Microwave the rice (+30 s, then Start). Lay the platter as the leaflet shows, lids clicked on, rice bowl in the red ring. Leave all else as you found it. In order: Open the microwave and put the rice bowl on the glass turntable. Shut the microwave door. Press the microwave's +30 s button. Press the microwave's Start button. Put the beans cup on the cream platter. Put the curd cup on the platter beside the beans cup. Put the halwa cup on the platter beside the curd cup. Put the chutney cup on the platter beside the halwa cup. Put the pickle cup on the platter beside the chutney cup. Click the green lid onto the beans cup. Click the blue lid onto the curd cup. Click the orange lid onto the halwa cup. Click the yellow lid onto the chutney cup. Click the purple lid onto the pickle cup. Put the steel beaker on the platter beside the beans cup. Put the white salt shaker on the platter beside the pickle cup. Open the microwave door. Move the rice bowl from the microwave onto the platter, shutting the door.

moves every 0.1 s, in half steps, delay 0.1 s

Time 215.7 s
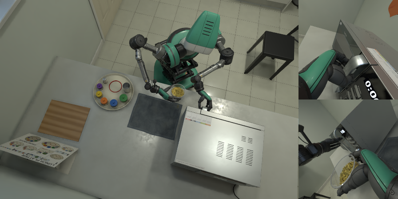C569 R551839397593519532532502405096t514485622i520607624m504601626r487599622l472601604e477794477 L592827358477550416404500527027t516474623i521435624m504428625r486431621l472434609e644813459

Rt505549504i499471505r500498500 Lt499515501i500487501m500491500r501489500l500487500
Lt499509501m500495500l501490500
Lt499503500i500495500l501494500
hold
Ri500471505r500499500 Lt500499500
hold
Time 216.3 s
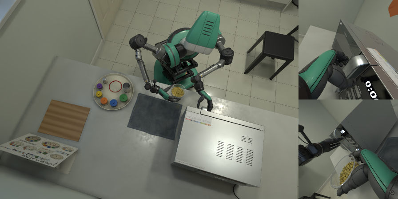C569 R551839397593519532532502405096t514485622i520607624m504601626r487599622l472601604e477794477 L593827358477549416404500527053t515487624i521420625m504419626r487419621l473418609e644813459

L501500503
hold
L500498504
L502498505
L504496512
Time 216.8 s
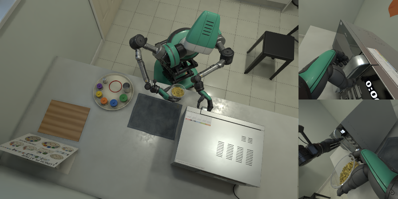C569 R551839397593519532532502405096t514485622i521607624m504601626r487600622l472601604e477794477 L593827358477550416404500527053t515487624i521420625m504419626r487419621l473417609e644813459

L508494529
L513486548
L518476563
L520466568e549476524
L520456570e544472526
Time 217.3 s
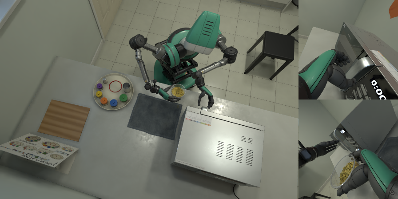C569 R551839397593519532532502405096t514485622i521607624m504601626r487600622l472601604e477794477 L595824367477549416404500527053t515487624i521420625m504419626r487419621l473417609e651811461

L517450565500500500500e535468527
L514458551
L510464534499500502500
L506482517
L502492507
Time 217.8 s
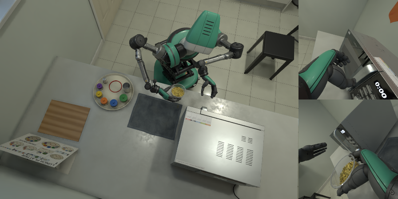C569 R551839397593519532532502405096t514485622i521607624m504601626r487600622l472601604e477793477 L599814381477549416404500527053t515487624i521420625m504419626r487419621l473417609e660805467

hold
hold
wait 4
B500500499
B499501495
L497500501 B496503487
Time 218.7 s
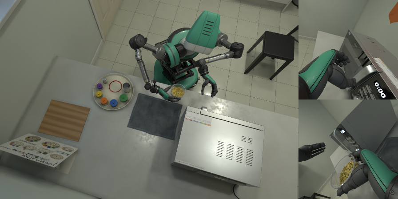C569 R551839397593519531532502405096t514485622i521607624m504601626r487600622l472601604e477793477 L599813382476549416404499527053t515487624i521420625m504419626r487419621l473417609e660805467

B493506477
B490509468
L500496504 B488511459
B485513450
B483515442
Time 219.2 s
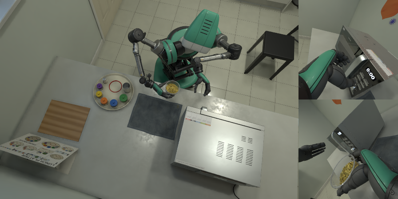C569 R539839406596519521521502402096t514485622i521607624m504601626r487600622l472601604e474793491 L585813385467549419407499537053t515487624i521420625m504419626r487419621l473417609e655805464

B481517436
B480518430
B478520424
B477522420
B476523417
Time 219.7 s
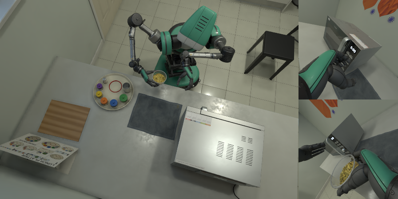C569 R513839430598519497497502400096t514485622i521607624m504601626r487600622l472601604e471793527 L553814399449549429419499559053t515487624i521420625m504419626r487419621l473417609e641805458

Rt506548504i499471504r499498501 B476523415
B475523413
B475523413
Rt504546503m501490500r500493501 B476523415
B476522417
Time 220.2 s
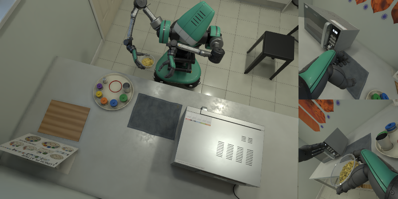C569 R492839469593518467467502406096t516488623i520606624m504603625r486601622l472601604e481793573 L520813427430549448440499580053t515487624i521420625m504419626r487419621l473417609e622805456

Rt502545503m501488501 B477521420
B478520425
Rt500545503r500493501 B480519430
B481517436
B483515443
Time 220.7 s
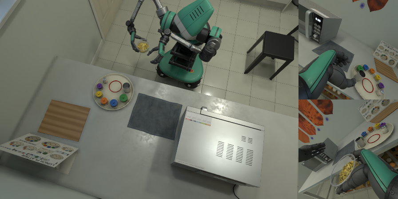C569 R483839506580519444442502418096t516488623i520606624m504603626r486600622l472601604e501793610 L499813459418549469464499593053t515487624i521420625m504419626r487419621l473417609e605805459

Rt500544503i500471505r501492501 B485513450
B488511458
B491508468
B493506477
B496504487
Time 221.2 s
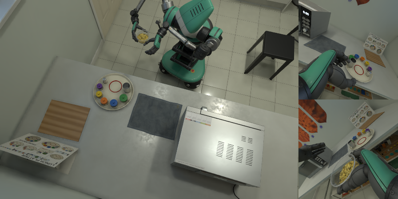C569 R483839528571519432431502428096t515488623i520606624m504603626r487601622l472601604e518793630 L492813478414548482479499598053t515487624i521420625m504419626r487419621l473417609e595805464

Rt500544503m502488500
hold
hold
hold
hold
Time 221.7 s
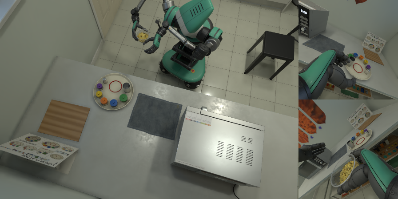C569 R483839530570519431429502429096t514488623i521606624m504603625r487601622l472601604e521793632 L491814480414549483481499598053t515487624i521420625m504419626r487419621l473417609e594805464

hold
hold
R485498477500510500500 L521500485494506493500
R468500451500520500500 L540502469487512489500
R457500425500528500500 L560504453481518484500e570500452
R450500414500534500500 L566506447478522479500e589500449
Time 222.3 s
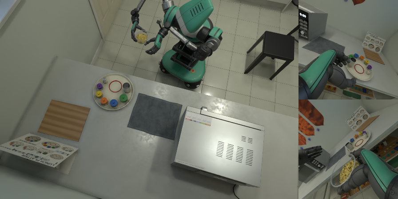C569 R480839525565519427425502434096t513488623i521606624m504603625r487601622l472601604e518795632 L495814477416551485484504599053t515487624i521420625m504419626r487419621l473417609e599805461

R445500410498538499500 L571506444476522478500e596504452
R443500415498538499500t501543504m501488501 L571506446478520479500e596510458
R452500432499532497500 L556504456483518483500e578512471
R465500447501524498500 L543502467486514486500e561508481
R475500456501520498500 L536502475487510489500
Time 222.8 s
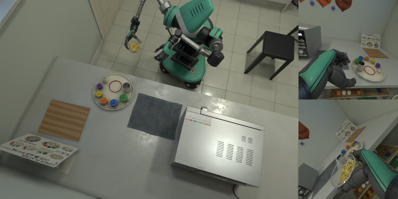C569 R466840503542518411409503458096t513487623i521606624m504603625r487601622l472601604e502814632 L512816464423563489505523597053t515487624i521420625m504419626r487419621l473417609e622807450

R475500454500518500500t503543504 L536502475489510489500
R467500437500524500500 L546504464486514486500
R452502419501532498500 L560504451481518482500
R448498409500536500500 L570506444478522479500e599522494
R447498406500538500500 L571506444476522478500e601522501
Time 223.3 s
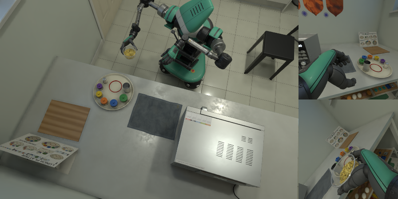C569 R457841488524519405403504477096t513487623i521606624m504603626r487601622l472601604e487836623 L524817456431571489520534592053t515487624i521420625m504419626r487419621l473417609e638811447

R446498408498538499500e443524383 L573504447476522478500e597526506
R444496407498538499500e453526374 L573504447476522478500e590530512
R444502407500538500500e464524368 L571506446476522478500e585530514
R447498406500538500500e476518364 L571506444476522478500e578530520
R450508409500534500500t503542504e490522367 L571506446476522478500e572530524
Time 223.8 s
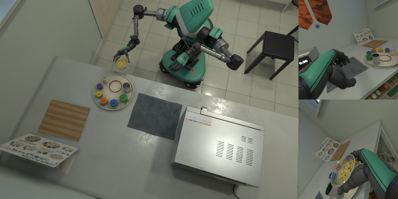C569 R442841464492519402400504509096t513487623i521606624m504603626r487601622l472601604e474841592 L542820441444582486546545577053t515487624i521420625m504419626r487419621l473417609e661818449

R455518413500528500500e504538375 L571506446476522478500e565530526
R461532424500522500500e517550391 L571506446476522478500e558528527
R467546436498516499500e523556408 L570506448478522479500
R476554447498510499500e527556427 L560506457481518482500
R482558454500506500500e531556439 L546504466484514485500
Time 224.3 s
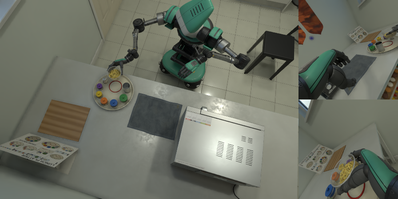C569 R431847442471519406405505530096t514487623i521606624m504603626r487601622l472601604e476851563 L561822427457588479568547556053t515487624i521420625m504419626r487419621l473417609e677825455

R485554462e530548452 L527500481490508492500
R488546470e526540461
R494532483e518526477 L502500501
hold
hold
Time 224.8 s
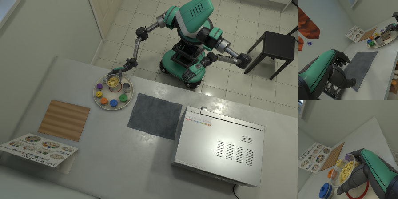C569 R427860432469520407406505533096t514487623i521606624m504603626r487601622l472601604e482861551 L567823422462589476575545548053t515487624i521420625m504419626r487419621l473417609e681827458

R501496503
hold
hold
hold
R507506492e510512491
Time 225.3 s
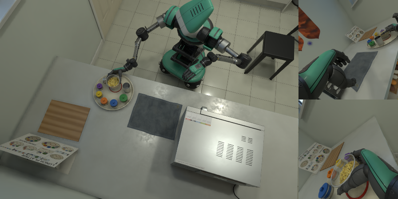C569 R427860433469519407406505533096t514487623i521606624m504603626r487601622l472601604e483862551 L567823422462589476575545548053t515487624i521420625m504419626r487419621l473417609e681827458

R512516485e517524483
R512524485e519526484
R505520493e514520493
R503516499e510516495
R501514503e509516499
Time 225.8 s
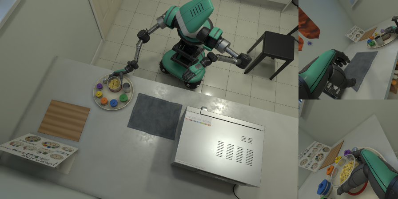C569 R429865430469519407406505533096t514487623i521606624m504603626r487601622l472601604e486866548 L567823422462589476575545548053t515487624i521420625m504419626r487419621l473417609e681827458

R502508501t503541504m500488500r500491502
hold
R500504500
hold
Rt500541504r500492501
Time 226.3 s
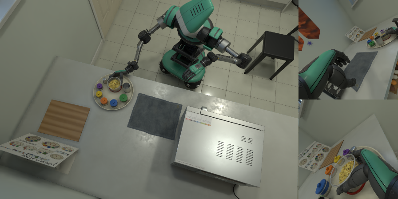C569 R429866430468519407406505533096t516487623i521606624m504603626r487600622l472601604e487868548 L567823422461589476575545548053t515487624i521420625m504419626r487419621l473417609e681827458

Rt499531505i500478505m500492501r500494501l501499501
Rt500510503i500493502m500497500r500498500l500500501
R500502500t500499500i500500499m500501500r500501500l500501500
Ri499501499l500502499
R500500500t500500499i499502499m500502500r500502500l500503498
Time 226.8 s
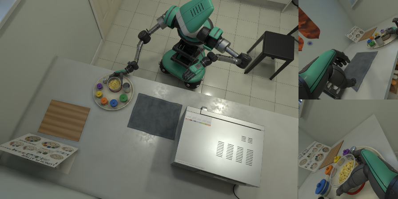C569 R429866430468519407406505533096t516485622i522607624m504603626r487600622l472600605e487868548 L567823422461589476575545548053t515487624i521420625m504419626r487419621l473417609e681827458

R500498500t500498499i500502499m500502500r500502500
Ri500503498m500503499r500503500
Rt500500499i500502499l500501499
R501496503t500500498i500501499l499501499
R509492521t500500498i500498501l499501499
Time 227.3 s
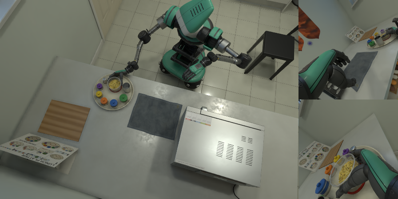C569 R429867430468519407406505533096t516481620i521610621m504607625r487604622l473600605e487868548 L567823422461589476575545548053t515487624i521420625m504419626r487419621l473417609e681827458

R515488543t500499498i500498501l499501499
R520482557t500500501m500501500r500501500l500501499
R524474565t500502502i500501500m500503498r500505498l499507496
R525460568r500506497l499509495e477494570
R526448570e477484570
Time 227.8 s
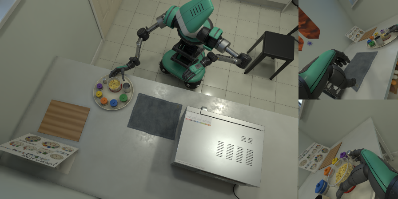C569 R432863441468519407406506533096t515481619i521609622m504609624r487606622l473597606e484870559 L567823422461589476575545548053t515487624i521420625m504419626r487419621l473417609e681827458

R526438570t500501501l500506497e478478567
R525436568e482476562
R519444555l500504497
R515460538l499503498
R509478521l499503498
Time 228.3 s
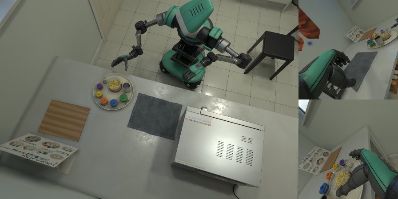C569 R438849458468519407406505533096t516483621i521610622m504611623r487611619l473606601e478865575 L567823422461589476575546548053t515487624i521420625m504419626r487419621l473417609e681827458

hold
hold
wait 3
R501496503
hold
hold
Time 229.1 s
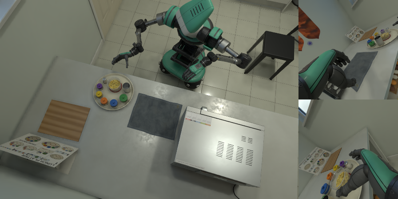C569 R439846461468519407406505533096t516483621i521610622m504611623r487611619l472609599e478864577 L567823422461589476575545548053t515487624i521420625m504419626r487419621l473417609e681827458

hold
hold
hold
hold
hold
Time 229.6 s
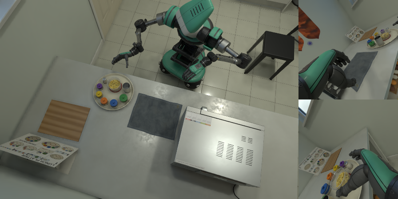C569 R439846461468519407406505533096t516483621i521610622m504611623r487611619l472609599e478864577 L567823422461589476575545548053t515487624i521420625m504419626r487419621l473417609e681827458

hold
hold
hold
hold
hold
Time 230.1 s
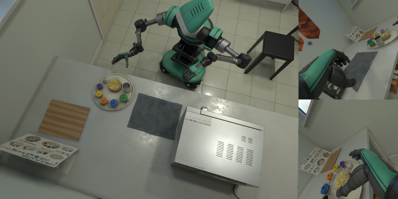C569 R439846461468519407406505533096t516483621i521610622m504611623r487611619l472609599e478864577 L567823422461589476575545548053t515487624i521420625m504419626r487419621l473417609e681827458

done
